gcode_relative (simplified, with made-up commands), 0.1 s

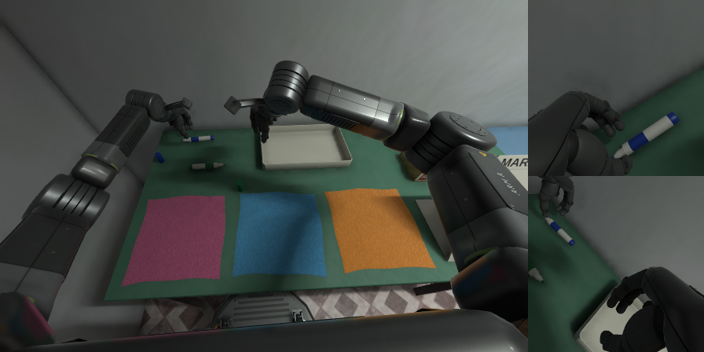R 530 -29 183, 0 1 -100, 97 26 0, 30, tips 14 25 124, 24 69 125, 6 70 125, -10 40 66, -22 40 59. L 693 242 64, 1 -11 -99, -100 1 -1, 32, tips 15 -24 124, 24 -70 126, 6 -71 125, -10 -40 66, -21 -39 59. Base. Head -4 52. Camera 84 -4 587, 59 -4 -81, -7 -100 0

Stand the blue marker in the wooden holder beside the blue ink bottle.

T1 G91 G1 X0.0 Y0.0 Z0.0 A0.0 B0.0 C0.0 S29.7
T2 G91 G1 X2.4 Y-0.5 Z-3.0 A1.3 B-0.2 C0.9 S33.1
